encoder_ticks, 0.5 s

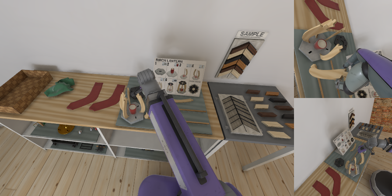R joints -29 103 14 -14 -79 -9, 543 228 270, -5 -38 -93, 84 49 -25, 9, tips 15 27 122, 15 68 123, 6 34 78, -8 30 70, -17 31 63. Torso joints 695. Base. Head 7 49. Camera 33 181 852, 66 8 -75, 12 -99 0
1714,3224,14,1893,1144,1948,9,15,27,122,15,68,123,6,34,78,-8,30,70,-17,31,63,695,0,0,2048,2125,2602

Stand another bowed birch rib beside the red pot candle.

1667,3212,26,1837,1140,1962,0,17,37,120,16,58,121,6,32,73,-8,29,65,-16,31,60,695,0,0,2048,2124,2602
